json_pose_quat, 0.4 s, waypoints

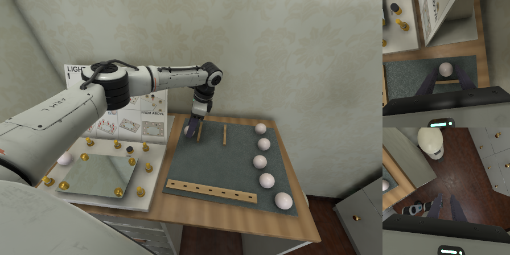R 356 -384 923, 0 0 -100, -35 -94 0, 27. L 581 252 863, -9 24 -97, 94 34 0, 58. Base. Head 26 44. Camera 144 36 1345, 65 31 -70, 44 -90 0
{"right": {"position": [0.356, -0.384, 0.923], "rotation": [0.001, 0.984, -0.178, -0.001], "gripper": 0.027}, "left": {"position": [0.581, 0.252, 0.863], "rotation": [0.106, -0.572, -0.810, -0.074], "gripper": 0.058}, "base": [0.000, 0.000, 0.000], "head": [0.451, 0.769]}

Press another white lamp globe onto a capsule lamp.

{"left": {"rotation": [0.107, -0.576, -0.807, -0.075], "gripper": 0.018}, "base": [0.000, 0.000, -0.001], "head": [0.449, 0.769]}
